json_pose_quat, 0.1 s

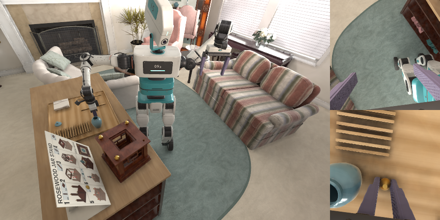R 226 -483 821, 0 0 -100, -90 -43 0, 24. L 298 324 1266, 0 0 -100, 0 -100 0, 128. Base. Camera 1126 -64 1716, -74 10 -67, 9 99 6
{"right": {"position": [0.226, -0.483, 0.821], "rotation": [0.002, 0.845, -0.534, 0.000], "gripper": 0.024}, "left": {"position": [0.298, 0.324, 1.266], "rotation": [0.000, 1.000, 0.000, 0.000], "gripper": 0.128}, "base": [0.000, 0.000, 0.000]}

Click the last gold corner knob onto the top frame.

{"right": {"position": [0.227, -0.483, 0.830], "rotation": [0.001, 0.846, -0.534, 0.000], "gripper": 0.000}}
